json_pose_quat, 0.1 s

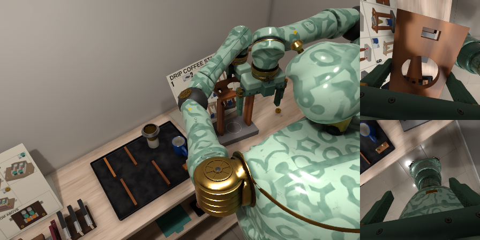R 294 25 1233, 0 0 -100, 0 -100 0, 110. L 529 -7 1119, 0 0 -100, -99 -12 0, 99. Base. Camera -245 354 1824, 68 -11 -72, -25 -96 -9
{"right": {"position": [0.294, 0.025, 1.233], "rotation": [0.000, 1.000, -0.001, 0.000], "gripper": 0.110}, "left": {"position": [0.529, -0.007, 1.119], "rotation": [0.002, -0.749, 0.663, 0.002], "gripper": 0.099}, "base": [0.000, 0.000, 0.000]}

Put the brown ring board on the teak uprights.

{"right": {"position": [0.293, 0.026, 1.232]}, "left": {"position": [0.530, -0.011, 1.115], "rotation": [0.003, -0.746, 0.666, 0.001], "gripper": 0.089}}
